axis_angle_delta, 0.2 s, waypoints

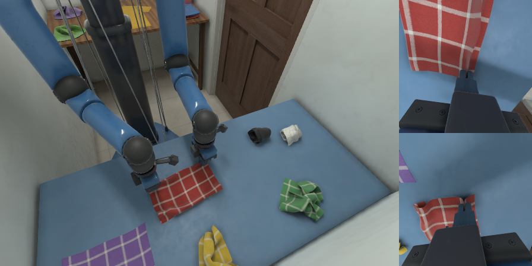R 485 12 783, 3 0 -100, -99 -16 -3, 2. L 449 213 783, 3 0 -100, -99 -17 -3, 3. Base. Camera 786 62 1444, -57 22 -79, 33 94 2

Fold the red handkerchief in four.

right position: 1.3 -0.1 5.2; rotation: 0.16 -0.98 -0.13 5.8; gripper: 0.0
left position: 1.7 0.0 5.2; rotation: 0.18 -0.97 -0.15 5.2; gripper: 0.0
base: 0.0 0.0 0.0
